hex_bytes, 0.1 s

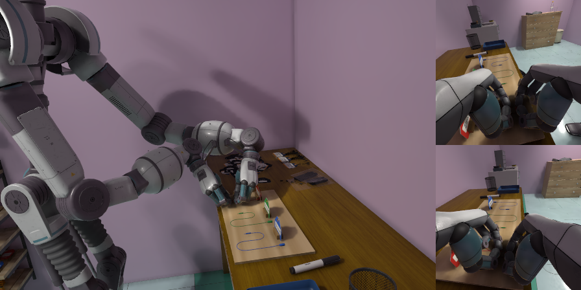R -3 528 1015, 57 82 0, -5 4 -100, 0, tips 25 46 133, 28 67 136, 9 56 79. L 26 528 1014, -40 91 -8, -22 -1 98, 0, tips 23 -49 133, 28 -65 136, 9 -55 80. Base. Camera 535, -2 28 96, 100 8 0

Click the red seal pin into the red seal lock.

800800800800800800FF17FA7C780D7F18458148007F982E800800800800800800FFF7FF83A80D7F77B981380080683C800800800
